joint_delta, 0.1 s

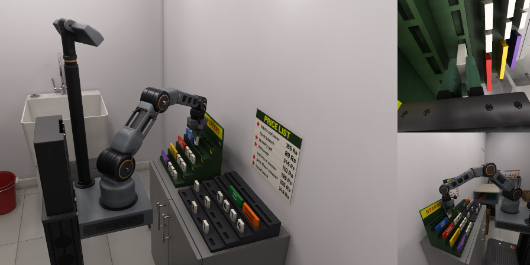R joints -34 42 71 0 67 -56, 526 312 207, 0 0 -100, -100 2 0, 11. Torso joints 523. Base. Camera -90 -1188 978, 35 84 -42, 93 -37 4

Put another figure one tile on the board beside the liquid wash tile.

R500504506501488499489 B500500500
